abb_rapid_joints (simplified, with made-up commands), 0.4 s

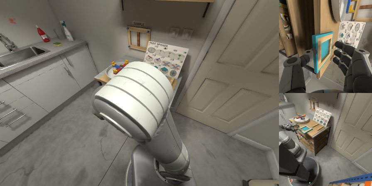R joints -75 19 -24 129 -91 69 122, 507 184 921, 74 -49 -46, 39 -26 89, 55, tips 0 -40 176, 30 37 178, 0 38 178, -30 38 178. Torso joints 612. Base. Camera 18 150 1480, 67 -6 -74, -9 -100 0
MoveAbsJ [-74.8,18.6,-24.2,129.3,-91.2,69.1,121.7], v10, fine, tool0;
g_MoveTo 54.8;
Set_thumb [0.0,-40.2,176.2];
Set_index [30.3,37.4,177.6];
Set_middle [0.0,37.8,177.8];
Set_ring [-30.3,37.7,178.0];
Set_torso [611.6];
Set_base [0.0,0.0,0.0];

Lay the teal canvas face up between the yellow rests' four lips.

MoveAbsJ [-82.6,37.4,-25.2,127.2,-98.9,80.9,136.0], v200, fine, tool0;
g_MoveTo 54.1;
Set_thumb [0.0,-40.2,176.3];
Set_index [30.3,36.7,177.6];
Set_middle [0.0,38.5,178.1];
Set_ring [-30.3,37.5,177.9];
